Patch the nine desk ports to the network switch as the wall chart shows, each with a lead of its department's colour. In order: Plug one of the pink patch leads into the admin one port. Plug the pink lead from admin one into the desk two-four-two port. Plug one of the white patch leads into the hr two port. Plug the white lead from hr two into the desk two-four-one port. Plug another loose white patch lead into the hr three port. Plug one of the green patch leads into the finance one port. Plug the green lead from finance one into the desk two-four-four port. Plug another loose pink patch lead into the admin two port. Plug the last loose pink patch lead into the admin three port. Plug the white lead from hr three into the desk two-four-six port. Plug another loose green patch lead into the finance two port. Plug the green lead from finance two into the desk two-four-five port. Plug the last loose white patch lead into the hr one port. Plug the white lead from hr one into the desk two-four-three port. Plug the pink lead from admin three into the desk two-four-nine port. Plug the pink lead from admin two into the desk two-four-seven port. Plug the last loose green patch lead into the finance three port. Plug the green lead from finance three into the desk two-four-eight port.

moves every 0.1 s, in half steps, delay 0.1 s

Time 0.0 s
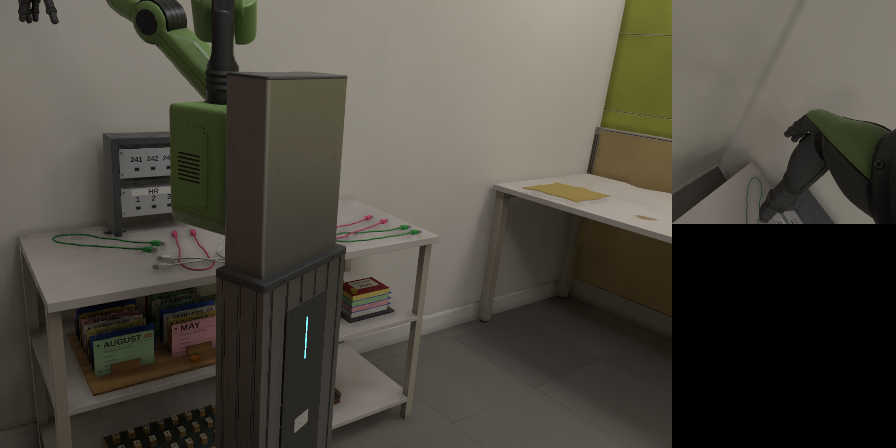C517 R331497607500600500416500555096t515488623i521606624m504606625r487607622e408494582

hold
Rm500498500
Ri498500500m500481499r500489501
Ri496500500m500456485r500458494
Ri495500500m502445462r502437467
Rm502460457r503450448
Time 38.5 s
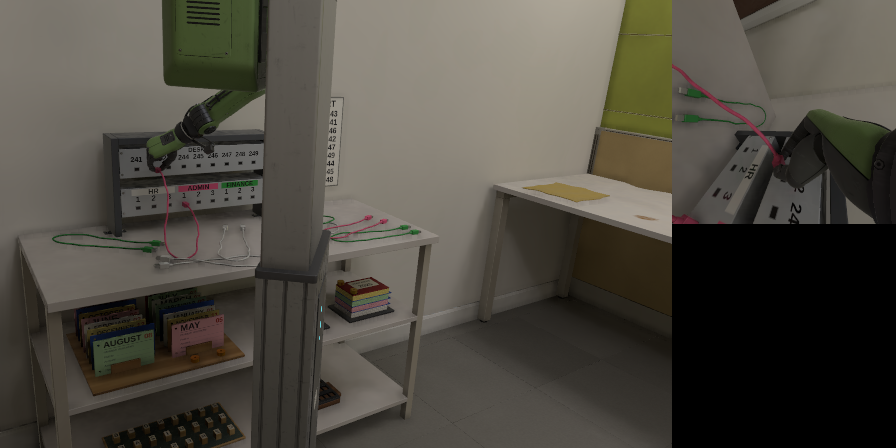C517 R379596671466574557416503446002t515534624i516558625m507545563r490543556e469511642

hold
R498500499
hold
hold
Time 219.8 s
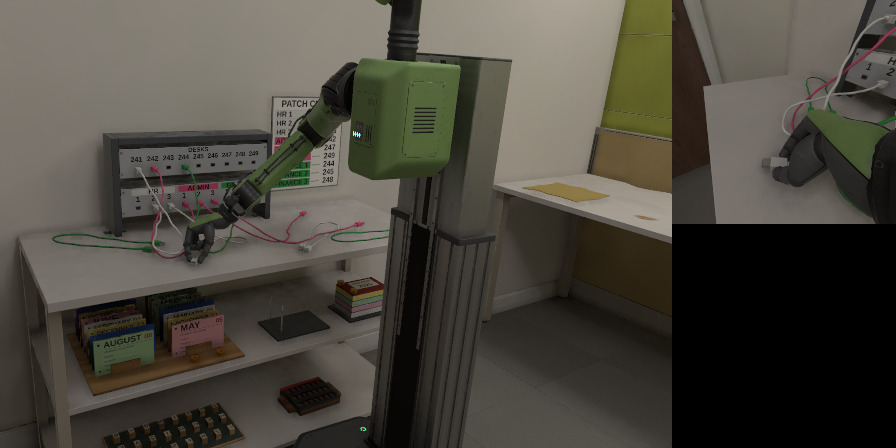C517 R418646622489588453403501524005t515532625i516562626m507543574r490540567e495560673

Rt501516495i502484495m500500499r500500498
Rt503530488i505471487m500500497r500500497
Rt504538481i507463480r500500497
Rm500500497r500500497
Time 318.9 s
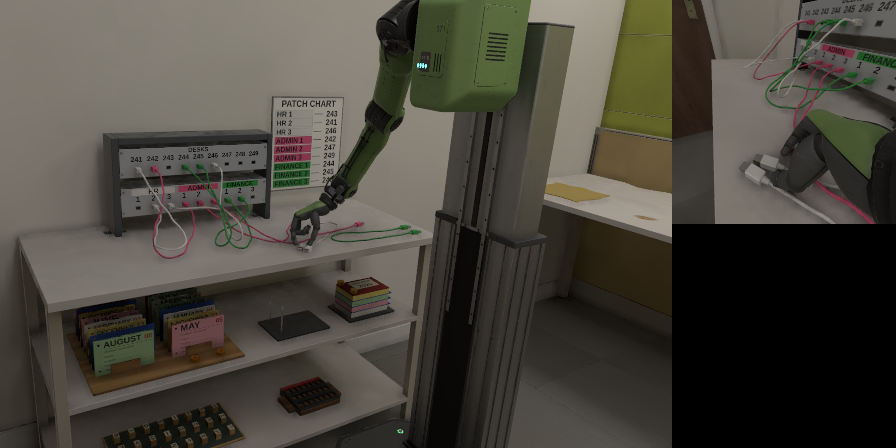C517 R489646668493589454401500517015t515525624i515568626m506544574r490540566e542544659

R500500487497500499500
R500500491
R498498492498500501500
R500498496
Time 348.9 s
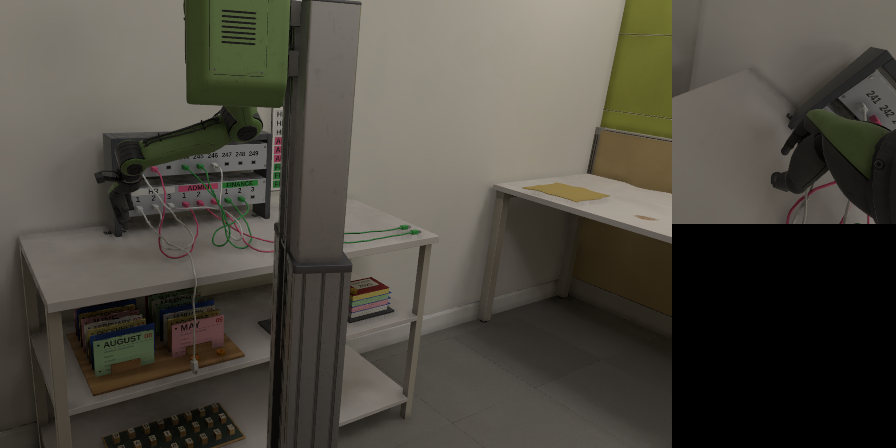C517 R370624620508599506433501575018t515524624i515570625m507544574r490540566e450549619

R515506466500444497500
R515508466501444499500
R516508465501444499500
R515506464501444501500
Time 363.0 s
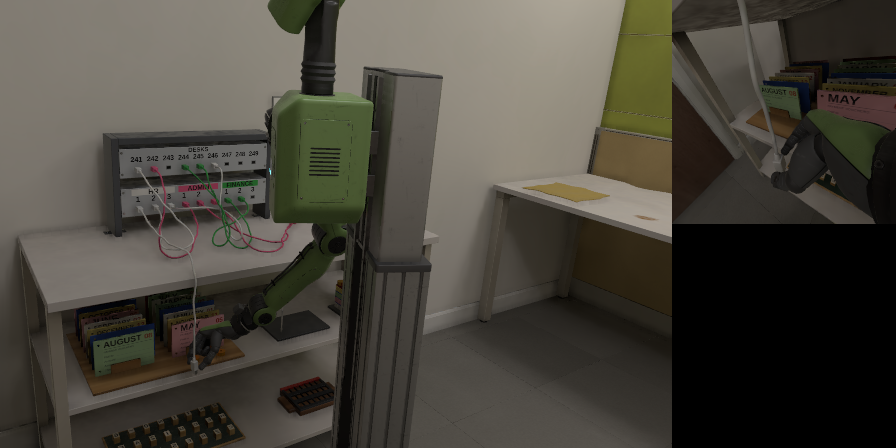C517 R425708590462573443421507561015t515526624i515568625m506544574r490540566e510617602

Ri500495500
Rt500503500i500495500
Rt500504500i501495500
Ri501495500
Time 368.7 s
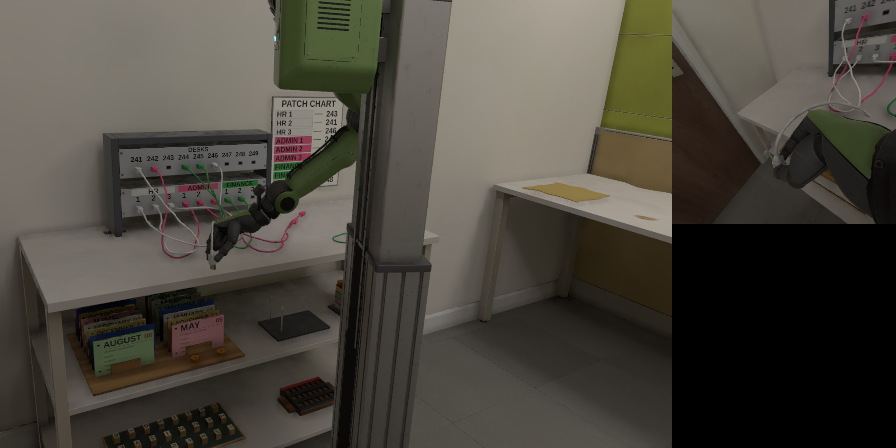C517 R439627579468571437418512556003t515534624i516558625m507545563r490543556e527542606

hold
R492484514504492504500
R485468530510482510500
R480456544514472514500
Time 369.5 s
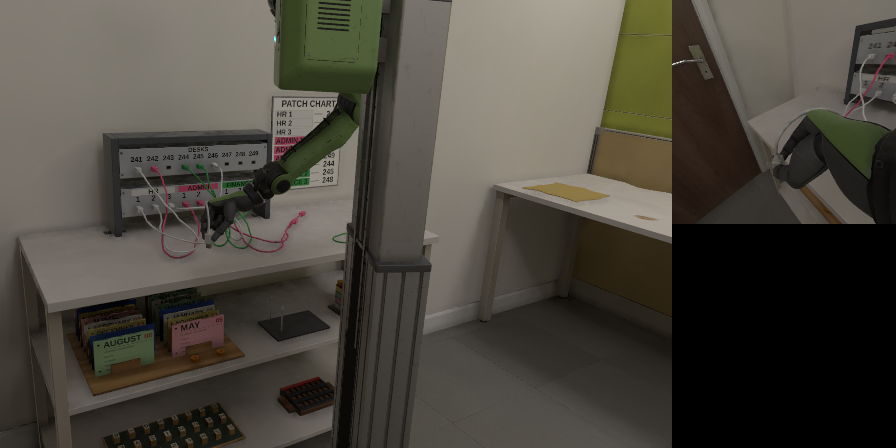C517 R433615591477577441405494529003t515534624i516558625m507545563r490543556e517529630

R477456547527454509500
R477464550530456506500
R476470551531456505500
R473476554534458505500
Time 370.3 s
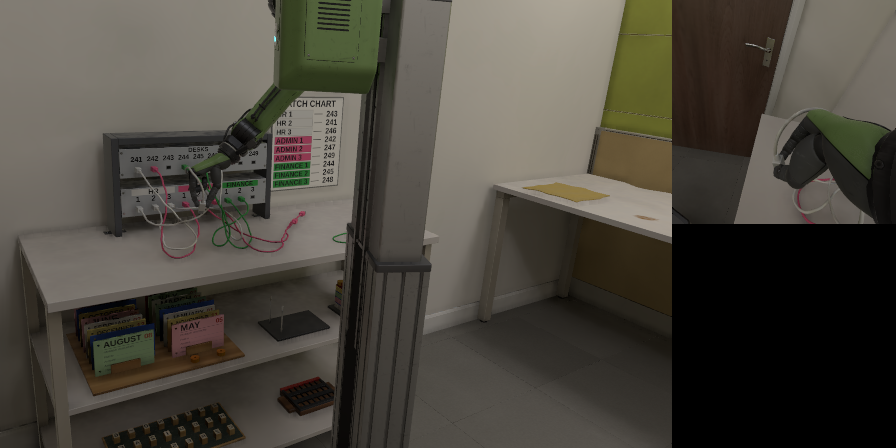C517 R422603616498597475408488463003t515534623i516558625m507545563r490543556e485501652

R441486585545474510500
R437484589546480513500
R435480590544482515500
R438478593544486517500
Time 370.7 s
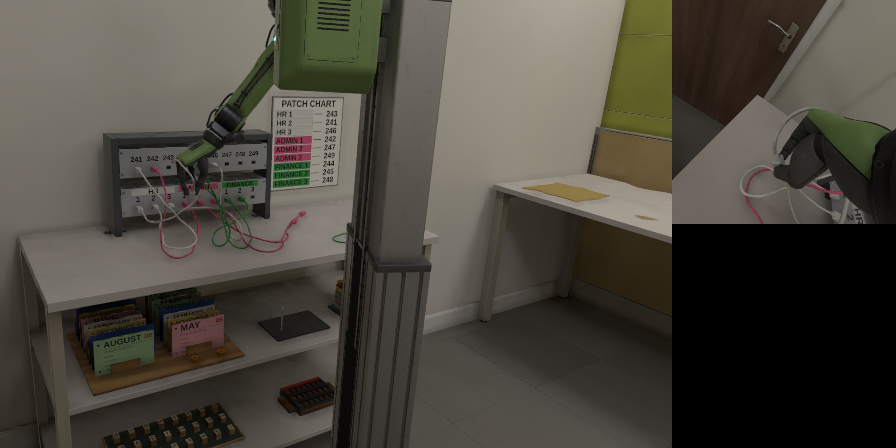C517 R411600633493600503416496447003t515534624i516558625m507545563r490543556e476495653

R440476595543490519500
R445478597544496520500
R450480599543500522500
R461488596539504523500
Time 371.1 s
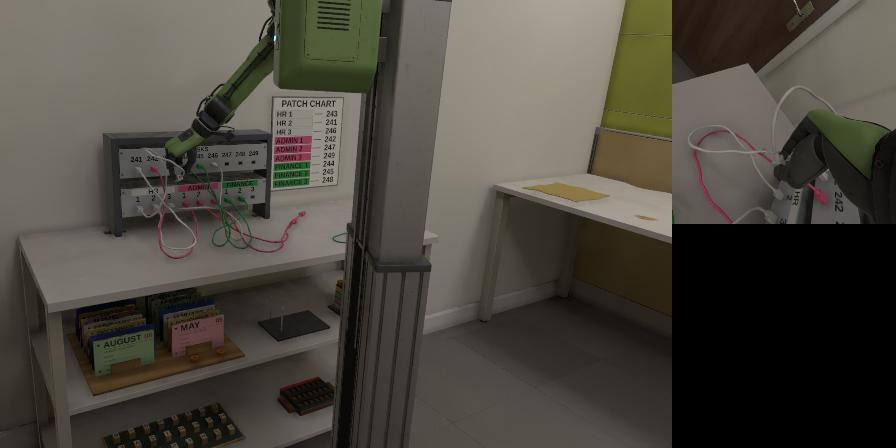C517 R398595655479592533420504440002t515534623i516558625m507545563r490543556e473494653

R469500587534506525500
R480512567525500524500
R485516544513494521500
R488516527505494518500
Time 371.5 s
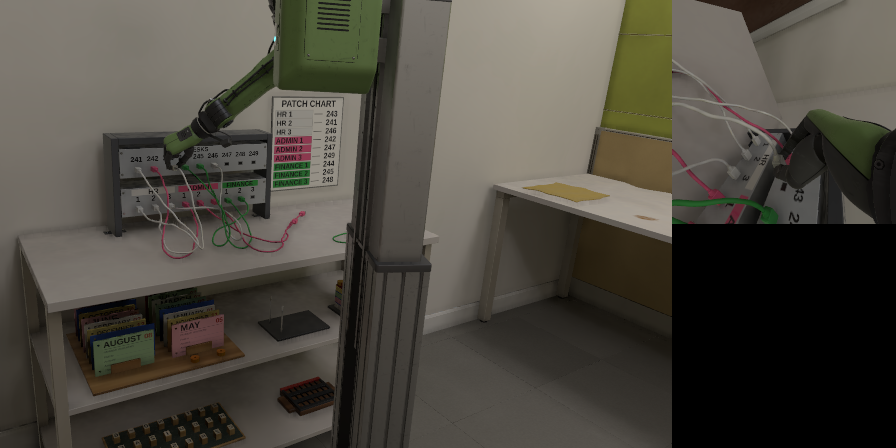C517 R391594674466577554418505443002t515534623i516558625m507545563r490543556e479506651

R490512516502496513500
R496508507502498507500
R499502501500498503500
hold
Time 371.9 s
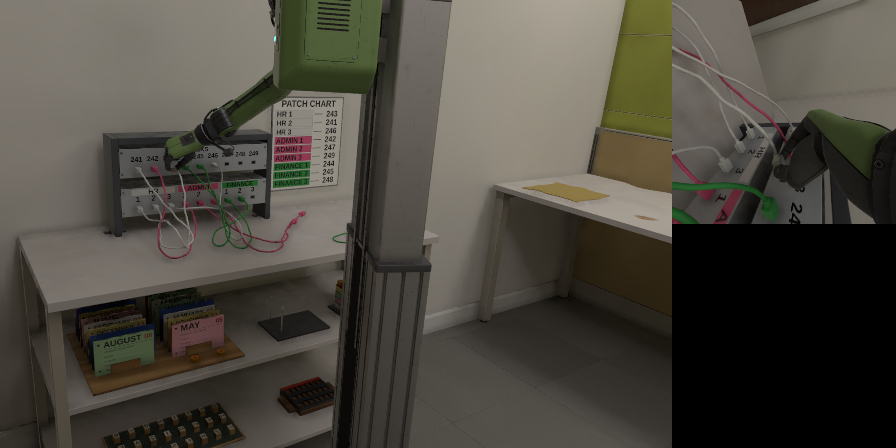C517 R389597678457572555420499440002t515534623i516558625m507545563r490543556e480516647

hold
hold
hold
hold
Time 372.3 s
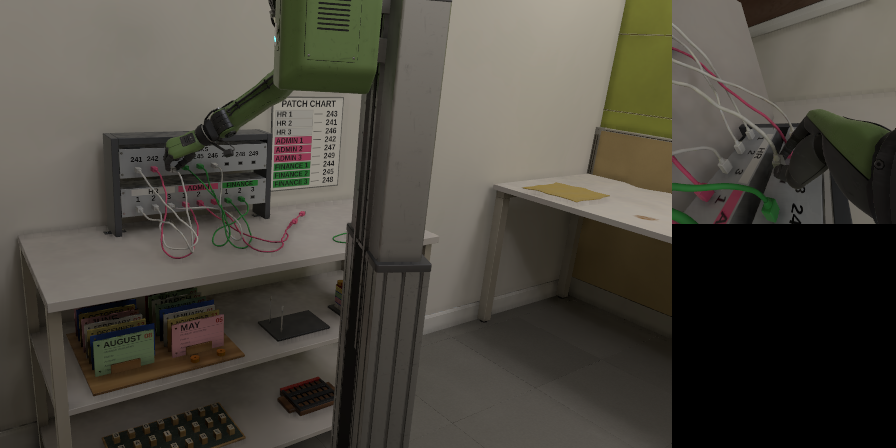C517 R389597678457572554421498439002t515534623i516558625m507545563r490543556e480516647

hold
hold
hold
hold
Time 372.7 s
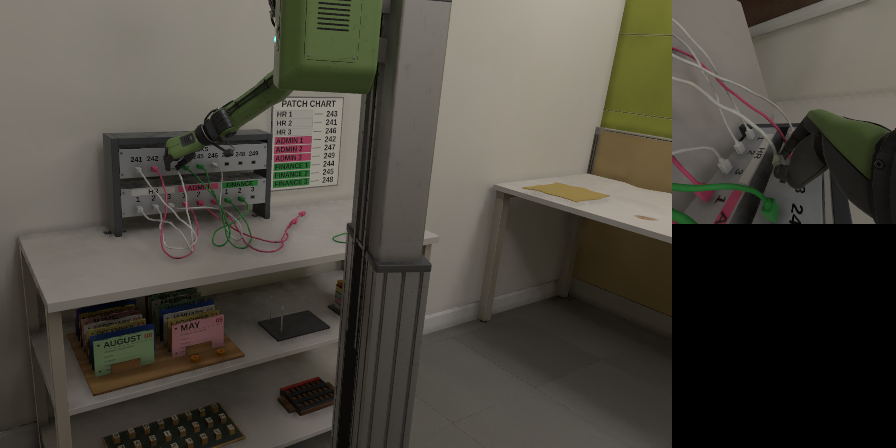C517 R389597678457572554420498439002t515534623i516558625m507545563r490543556e480516647

hold
hold
R497498503497508500500
R496498504494514500500
R496500504494512500500
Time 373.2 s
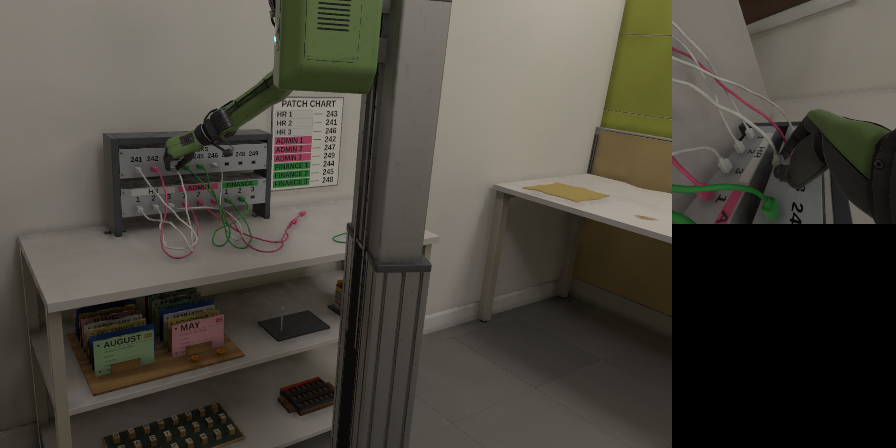C517 R388596679459573555418497442002t515534623i516558625m507545563r490543556e480516647

R499502504499506501500
R497502506
R496500507503500503500
R493500507502500504500
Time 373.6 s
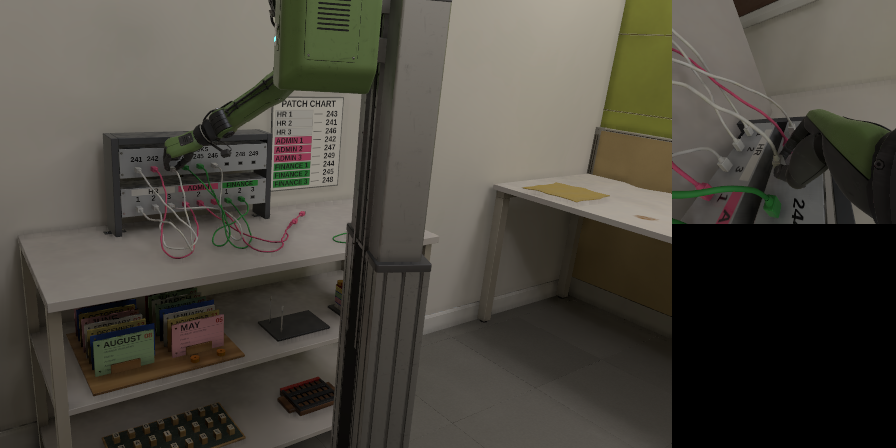C517 R388597680460573556416496446002t515534623i516558625m507545563r490543556e480517646

R494500506502500504500
R496500507503502503500
R497500509
hold
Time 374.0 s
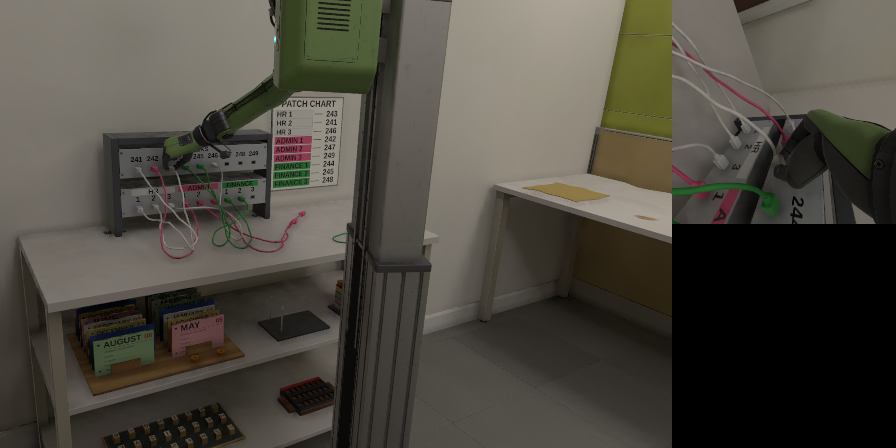C517 R387597681459571557416495446002t515534623i516558625m507545563r490543556e479519645

R499500504
hold
hold
R497502511503500503500
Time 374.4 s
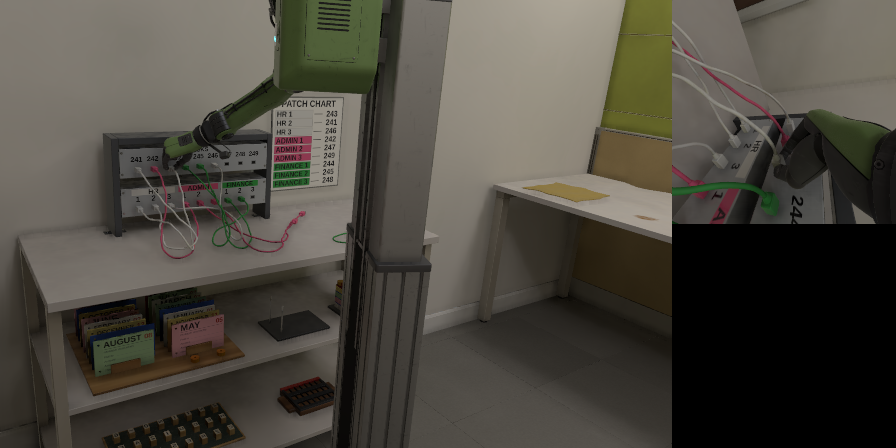C517 R387597682459571557416494446002t515534623i516558625m507545563r490543556e479519645

R495502517504502504500
R495502520504504504500
R493502524504504504500
R492504528504504504500
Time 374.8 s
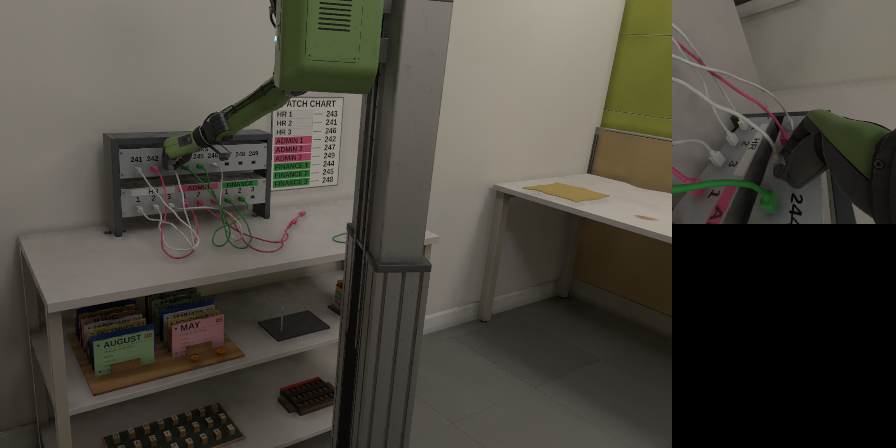C517 R385597683457568559415493447002t516534623i516558625m507545563r490543556e478522643

R494506530506504503500
R492506528504504501500
hold
hold
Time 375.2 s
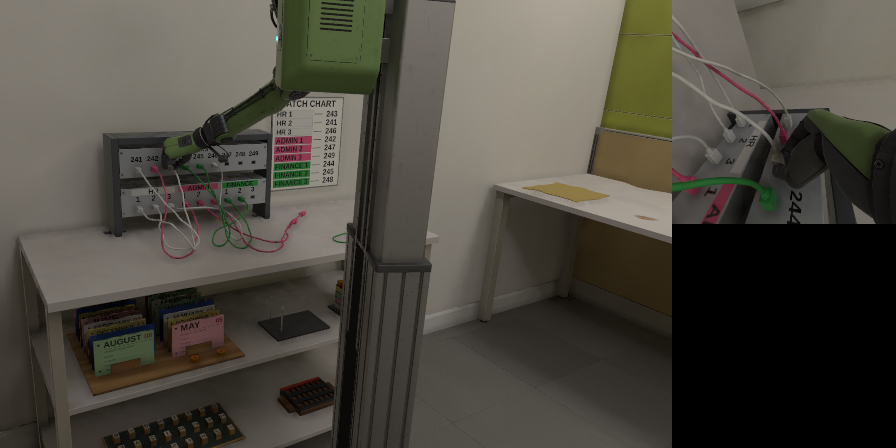C517 R385597684456567561415492448002t518534623i517558625m507545563r490543556e477524642

hold
R500502508498500496500t501526489i504473487
R501502496497498494500t500509498i501490497
R503502494497498494500t500499500i500501500
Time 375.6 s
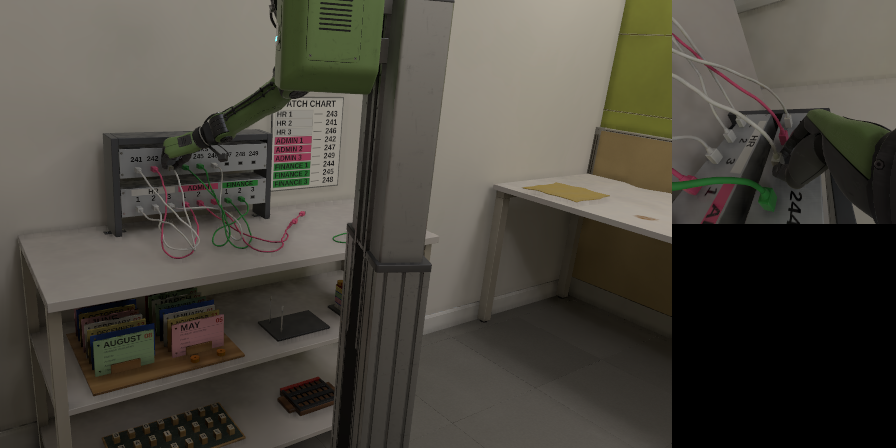C517 R385597684457568560415493448003t517534623i517558625m507545563r490543556e477523643

Rt501499500i500502500
Rt501498500i500503500
Rt501496500i500503500
R499500499t499495500i499505499m500498503r500498504
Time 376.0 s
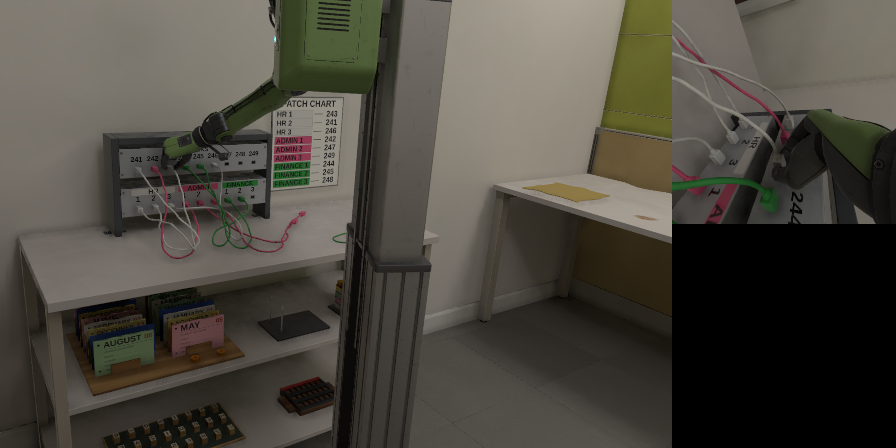C517 R386597683458569559415494447007t517531624i516562626m507545563r490543556e479521644

Rt498497500m500497505r500499505
Ri499502500m499499509r500499505
R501496499t499497501i500504501r500499506
R507486493497498494500m500501504r500499505
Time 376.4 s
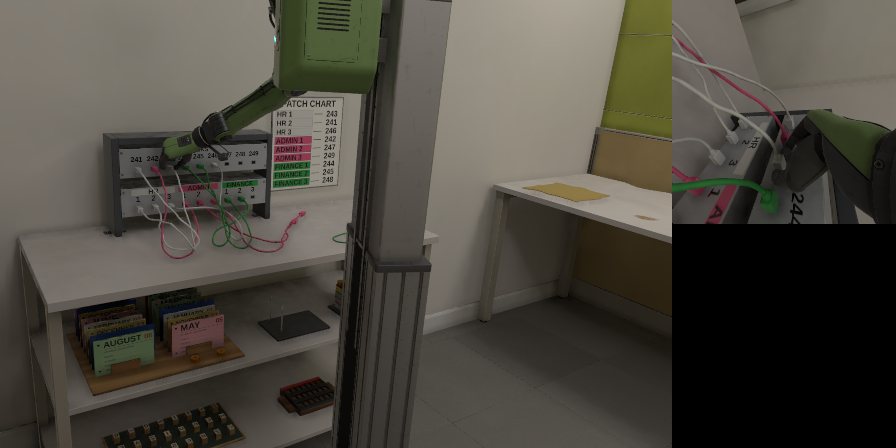C517 R385597683458569559415494447012t516527624i515567625m506542570r490541561e478522644

R514474486495498487500i500502500m500500502r500499504
R519468474495500479500m500501502
R520468464498504473500
R518472461504512473500
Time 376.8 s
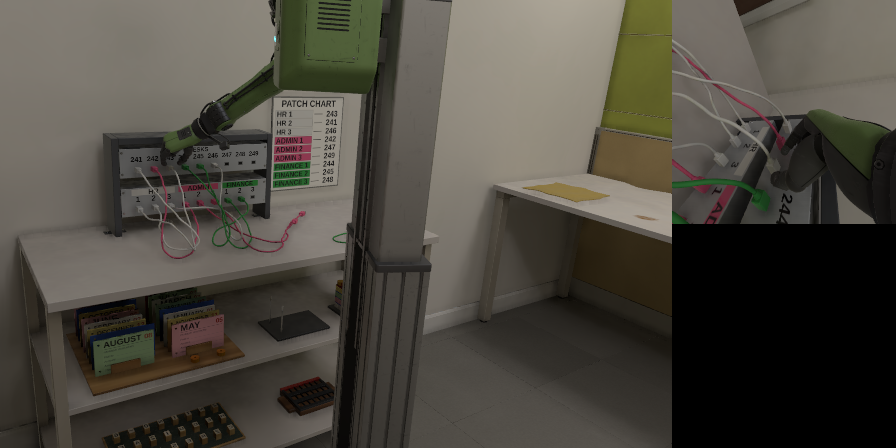C517 R389592680466575557415502447017t515525625i516570626m506543574r490540566e479511649

R516478463512518476500
R522484471519522483500
R528488482524524490500
R535488492523530497500
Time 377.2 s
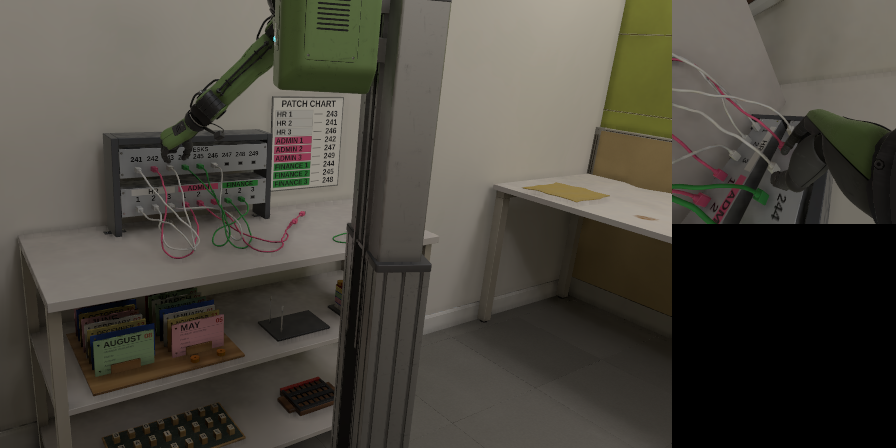C517 R393588673486572567410520460017t515525625i516570626m506544574r490540566e472494653

R541486495521536501500
R547484498519540507500
R547484498516544510500
R544486498513540510500
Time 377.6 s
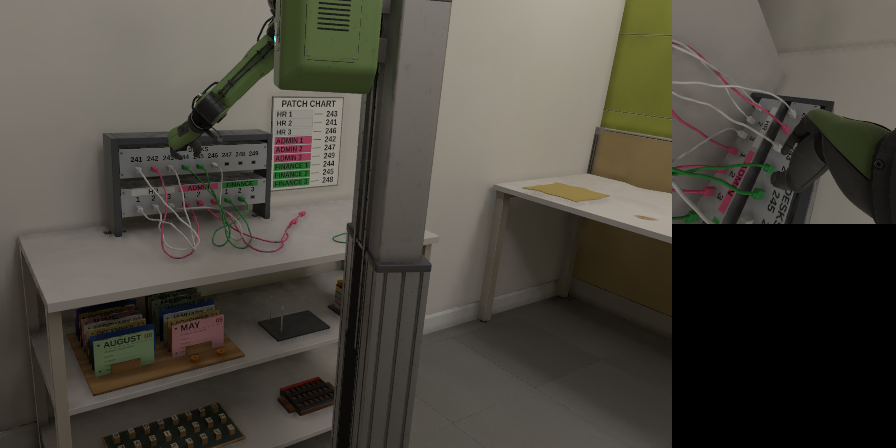C517 R403585673504562578403521488017t515525625i516570626m506544574r490540566e472494653

R538488498509536508500
R531488499507528507500
R523492500506522506500
R511496500503512503500
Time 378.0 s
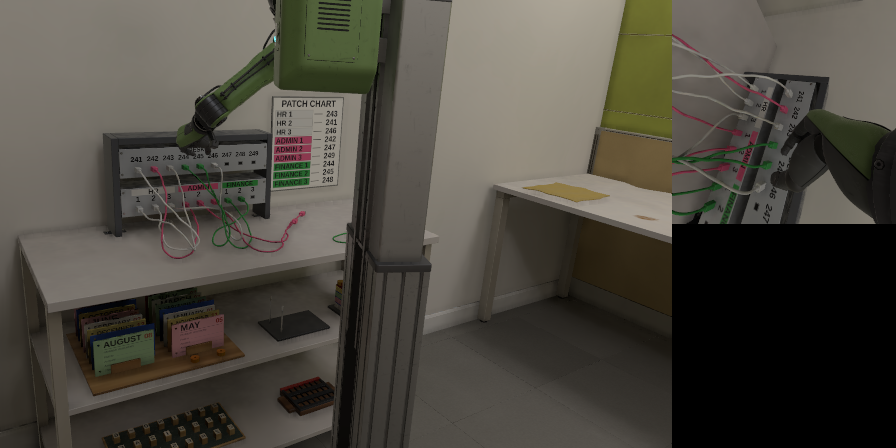C517 R411582672519558579402515513017t515525625i516570626m506544574r490540566e477500652

R504498498
hold
hold
hold
B494500505
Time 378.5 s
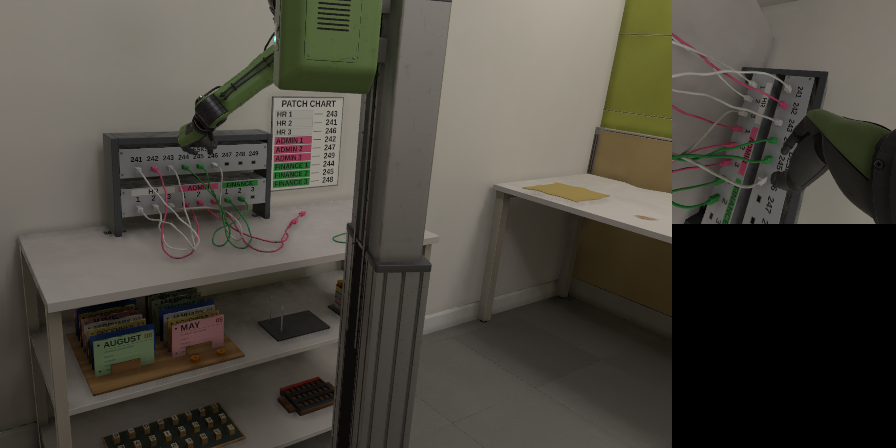C517 R412582672522558579402515516017t515525625i516570626m506544574r490540566e478502652

B483500515
B470499527
R506496500 B459499536
B450498543
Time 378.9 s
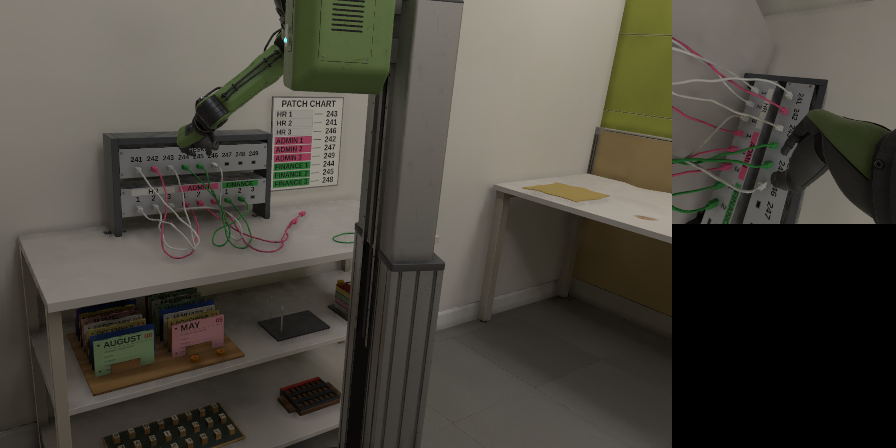C517 R412582667516557580402515509017t515525625i516570626m506544574r490540566e480502652

R503498500 B442497550
B437497557
B434497558
B433496559
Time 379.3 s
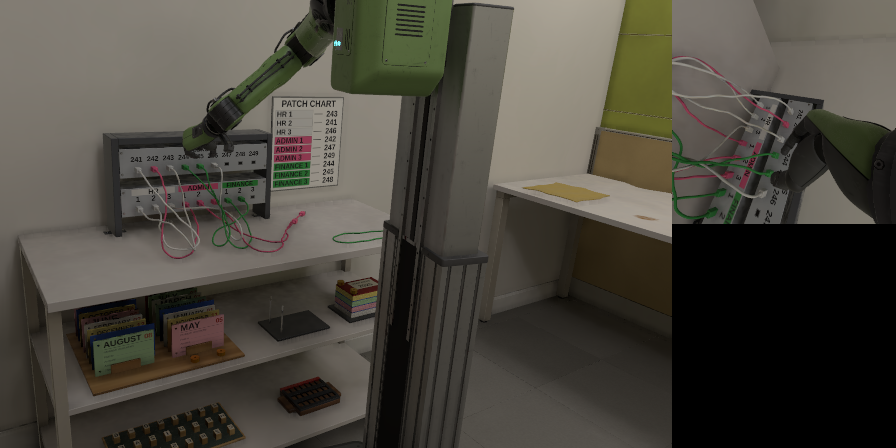C517 R416582658505557582401515496017t515525625i516570626m506544574r490540566e485502652

R502500499 B434496559
B438497554
B445497547
B453498541
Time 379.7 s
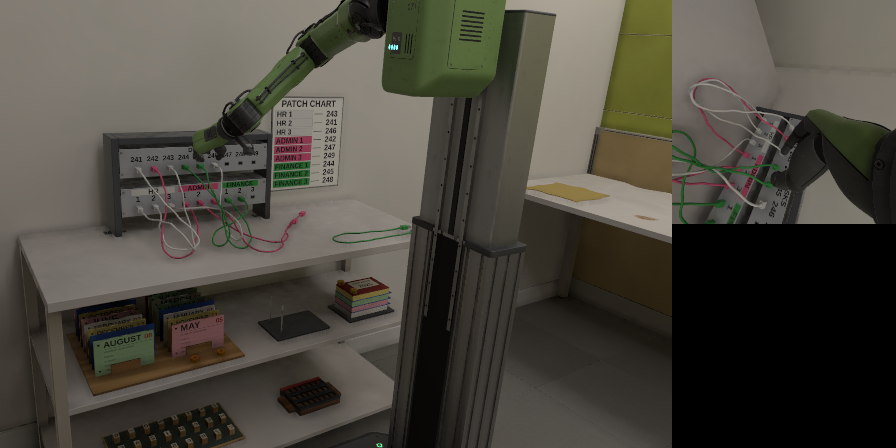C517 R423581648491558581403514479017t515525625i516570626m506544574r490540566e492503654

R496502500 B463498532
B475499521
R497502499 B487499511
R498502501 B494499504
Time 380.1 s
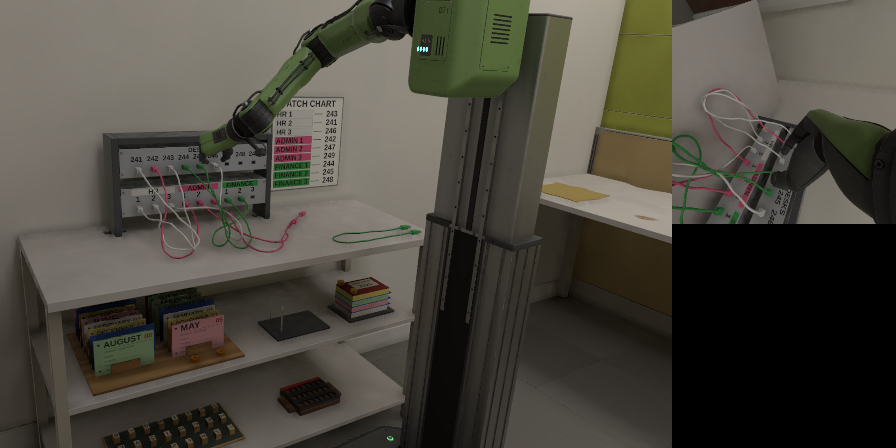C517 R427581644484558580405514471017t515525625i516570626m506544574r490540566e495502655

B491499505
B482499509
R504498501 B472499513
B462499514
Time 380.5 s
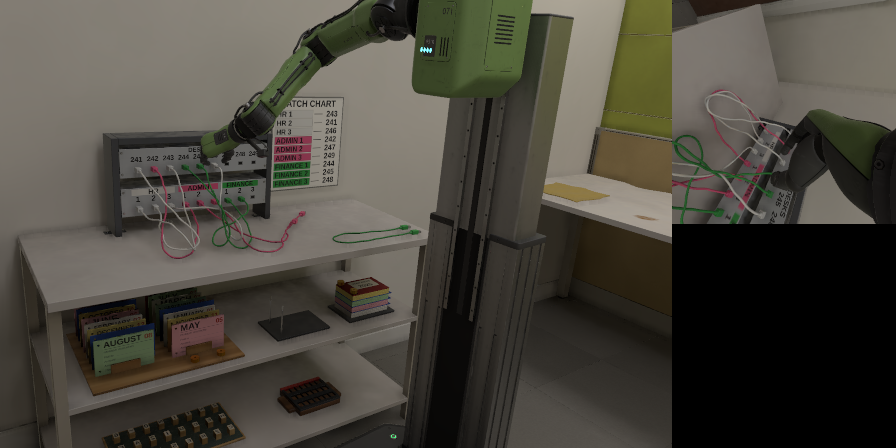C517 R428582643482557580406515469017t515525625i516570626m506544574r490540566e497502657

B454499516
B447499519
B441499523
R499500498 B436498526
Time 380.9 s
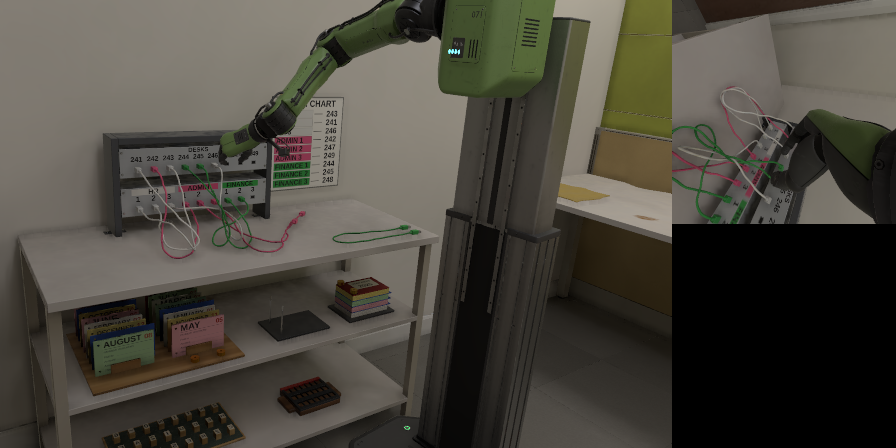C517 R440582648478558579408515464017t515525625i516570626m506544574r490540566e506502664

B433498528
B430498529
B429498528
B428498530
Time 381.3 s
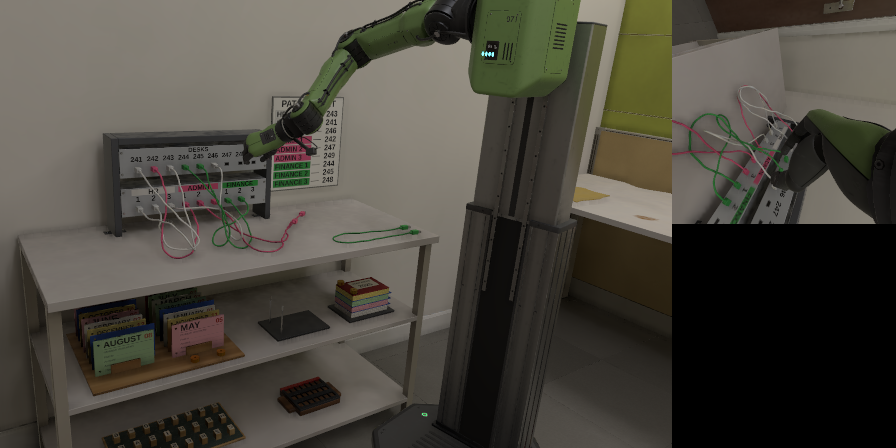C517 R457582655470558576412515455017t515525625i516570626m506544574r490540566e523502679

B430498529
B434498527
B438499525
R498500498 B443499523
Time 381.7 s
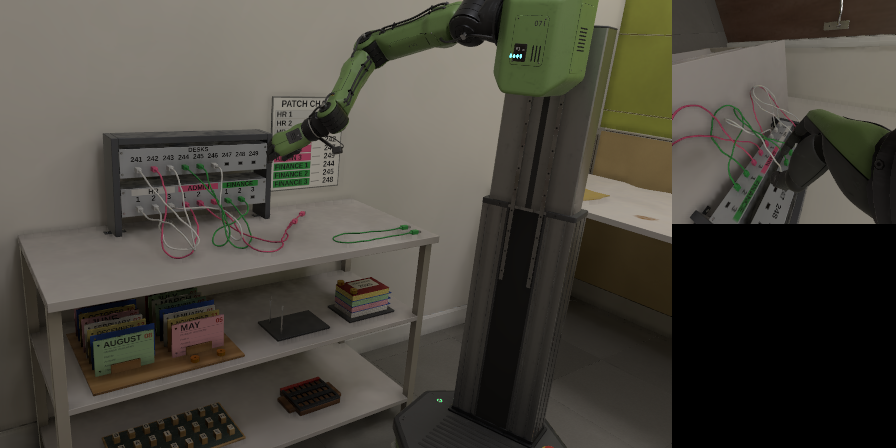C517 R470582662465558574416515448017t515525625i516570626m506544574r490540566e532502689

B449499522
B456499519
R500502500 B465499514
B474500510
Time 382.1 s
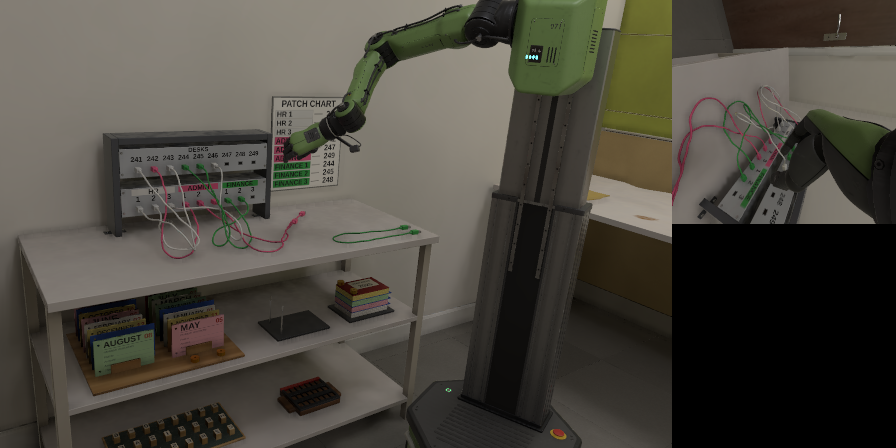C517 R481582669460558571419514443017t515525625i516570626m506544574r490540566e542502701

B483500506
hold
R498500496
hold
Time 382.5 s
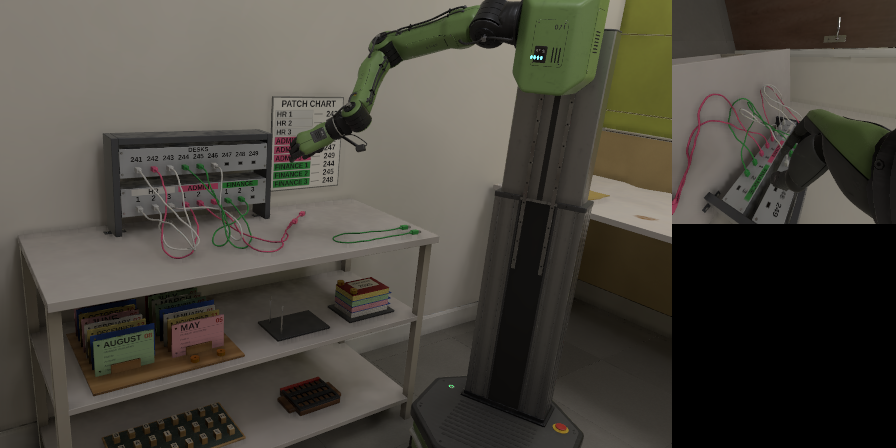C517 R483582672459558571420514442017t515525625i516570626m506544574r490540566e544502704

hold
hold
hold
hold
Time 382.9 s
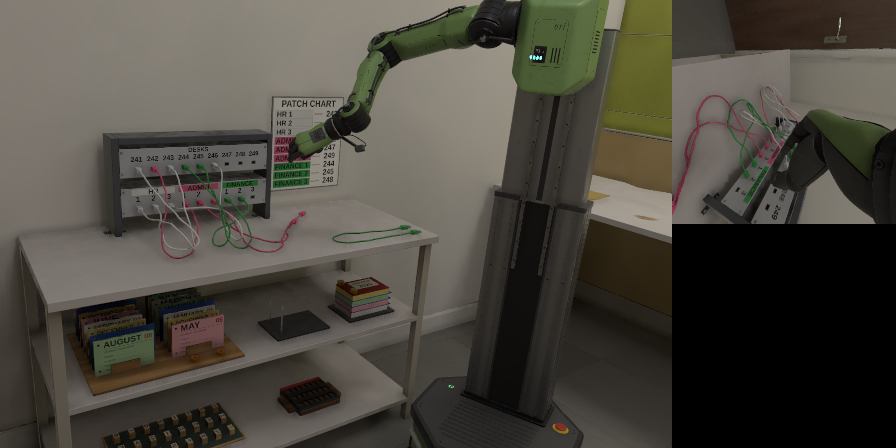C517 R483582671459558571420515442017t515525625i516570626m506544574r490540566e544502704

hold
hold
R500506500e500506500
R500518500e500518500
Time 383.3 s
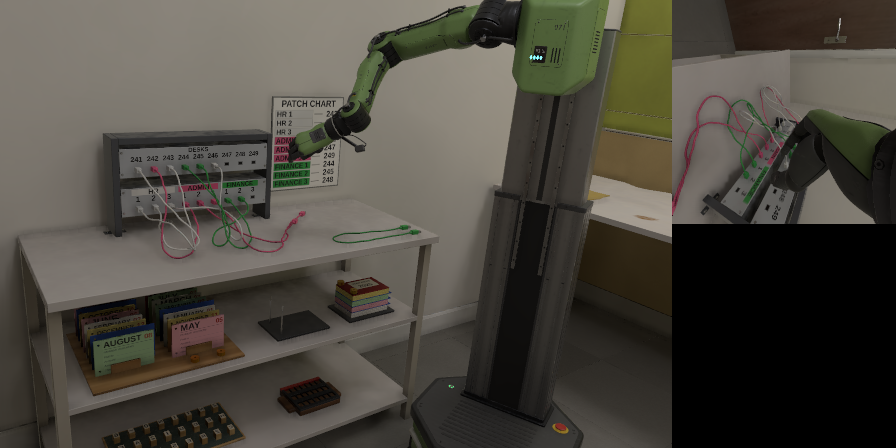C517 R483582671459558571420515442017t515525625i516570626m506544574r490540566e544502704

R502532500e500532500
R500544500e504546502
R500554498e508560504
R500558498e510564504
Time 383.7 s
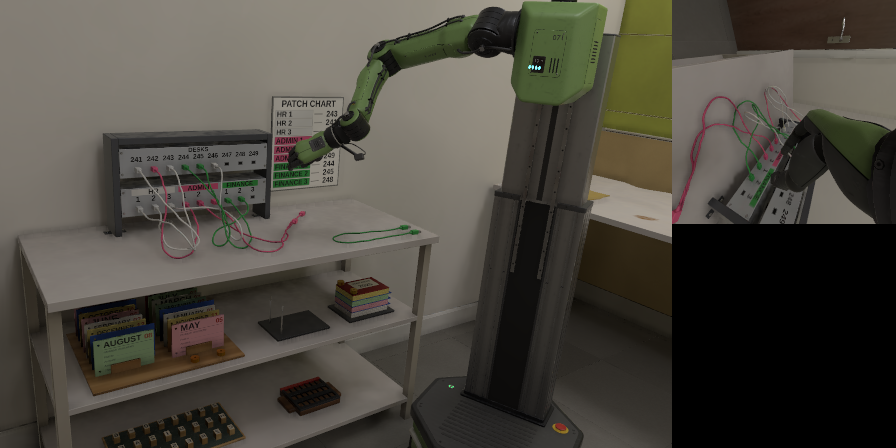C517 R483589671459558571420515442017t515525625i516570626m506544574r490540566e544508704

R502554500e506556502
R502550500e502548500
R502546500e500544500
R500546498e500546500
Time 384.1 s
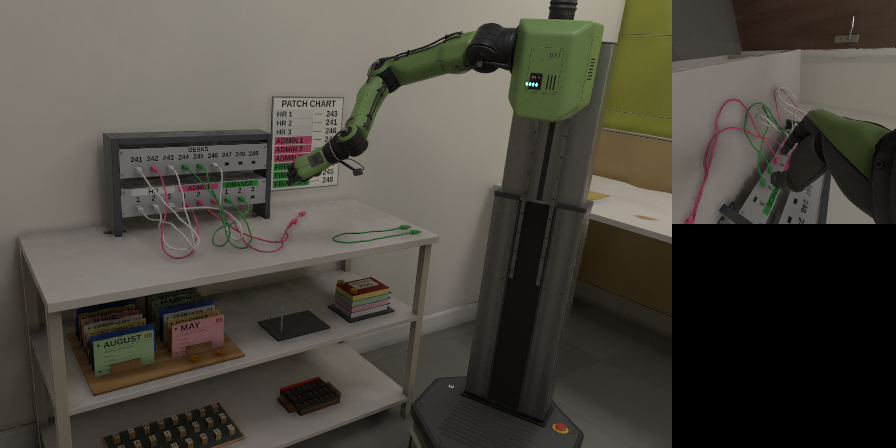C517 R483601671460558571420516442017t515525625i516570626m506544574r490540566e545520704

R500546498e500546500
R500548500e502548500
R500548500e502548500
R500546500e500544500
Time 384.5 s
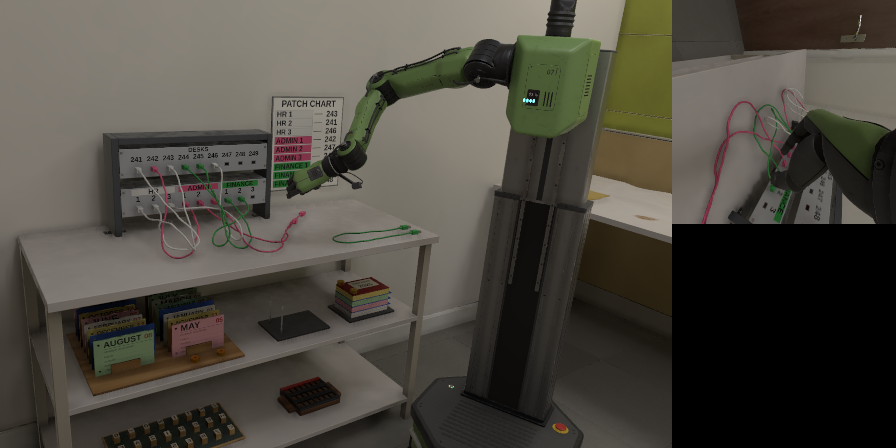C517 R483610671460558571420515442017t515525625i516570626m506544574r490540566e545530704

R502538500e494532498
R502526498e490518496
hold
hold
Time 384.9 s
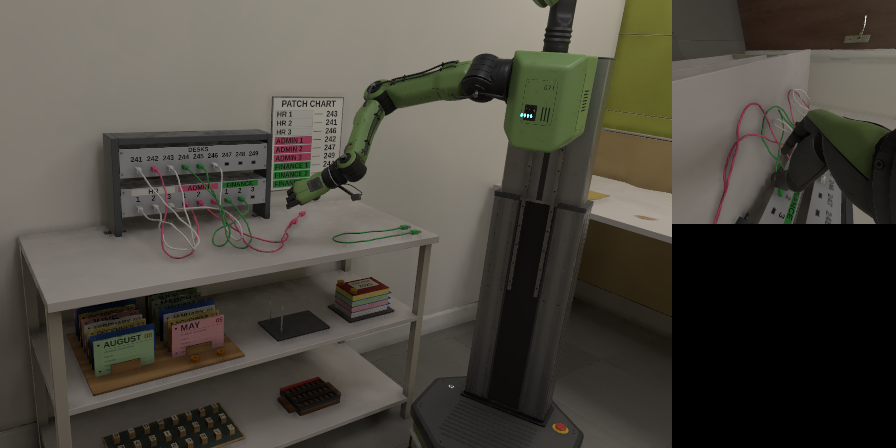C517 R483617671459558571420515442017t515525625i516570626m506544574r490540566e544537704

hold
R496506522500510502500
R493512546500522504500
R491518566500532508500
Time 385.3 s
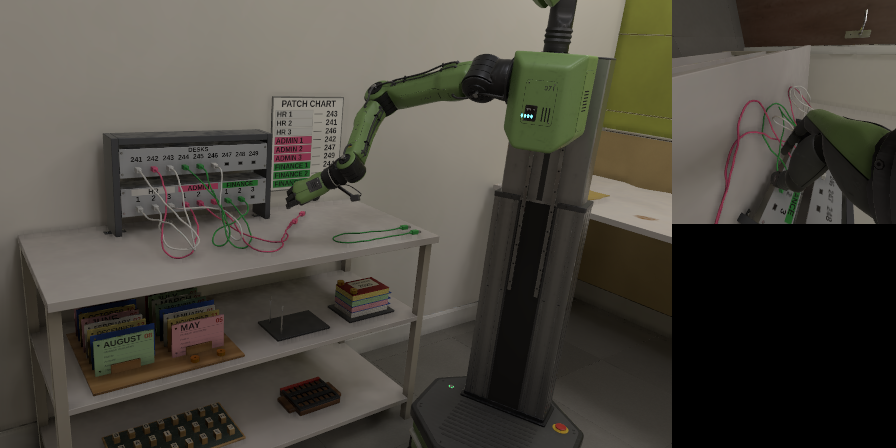C517 R482618674462557573417514446017t515525625i516570626m506544574r490540566e544538704

R491520576500536510500
R489522588500542510500
R489524596500546512500
R489524598498550514500
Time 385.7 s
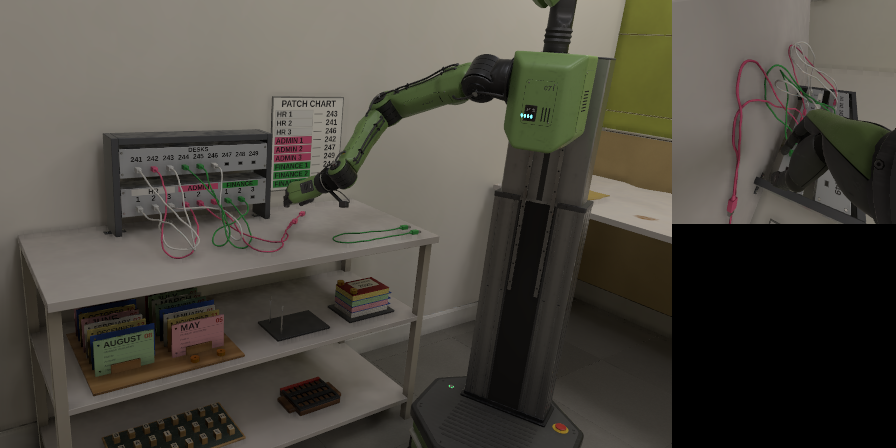C517 R481623691480555581405508471017t515525625i516570626m506544574r490540566e549545705

R487522598498548516500
R487522598498546516500
R489524594498542514500
R493526580494534512500
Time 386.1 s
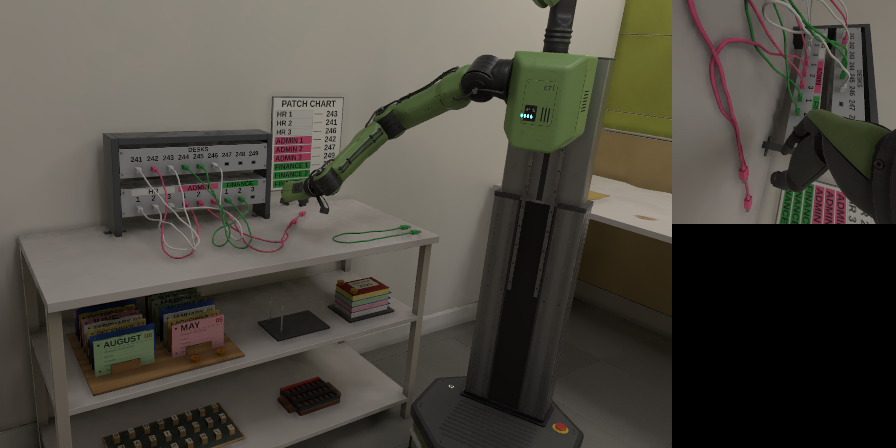C517 R479628712503555583400497506017t515525625i516570626m506544574r490540566e552555703

R495528562494524508500
R499530542492514504500
R500526524494508500500
R502516510496502500500
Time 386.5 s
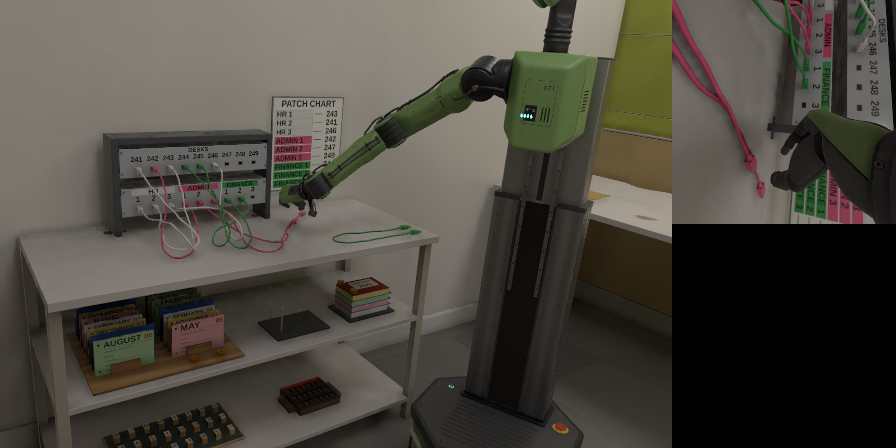C517 R479635724514560579403493523017t515525625i516570626m506544574r490540566e553562698

R500504502
hold
hold
hold
R500510502498500498500
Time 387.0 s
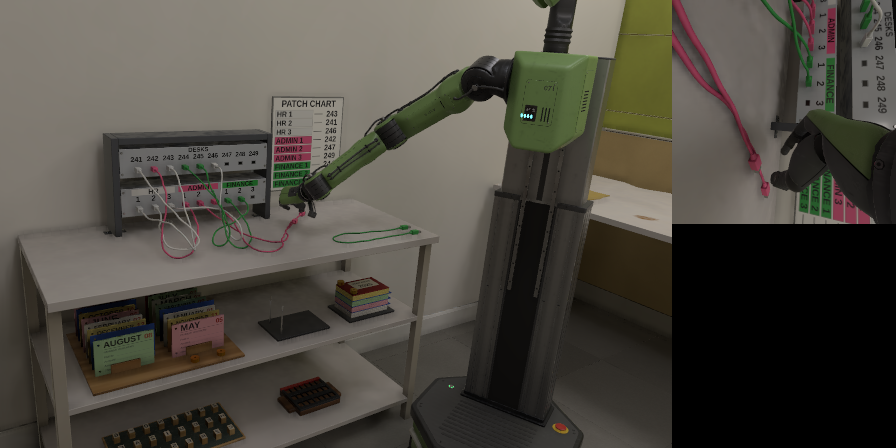C517 R479636724514561578403493522017t515525625i516570626m506544574r490540566e553562698

R502522504494500496500i500499500
R502530504492500496500
R502532506492500496500t500501500
R502528506492498496500
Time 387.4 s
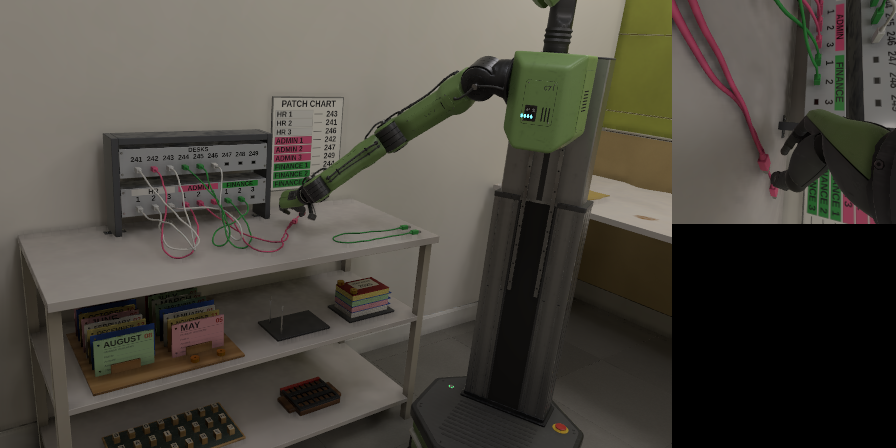C517 R479641725515563576403497523017t515525625i516569626m506544574r490540566e553564696

R502524504494498498500t500502500
R502518502494500498500i499498500
R500512502
R500506502
